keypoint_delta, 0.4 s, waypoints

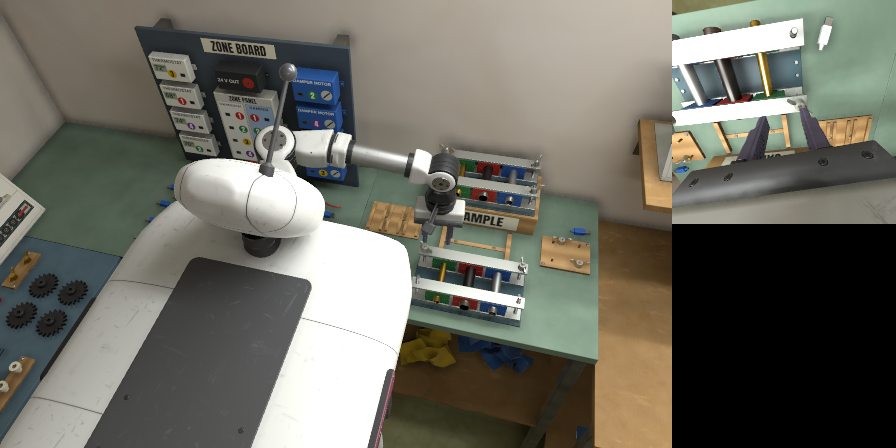R 162 1058 828, 0 100 0, -98 0 19, 44. Base. Camera 2034, -6 76 64, 100 8 0

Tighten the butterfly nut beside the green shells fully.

R477514506498501531501501470
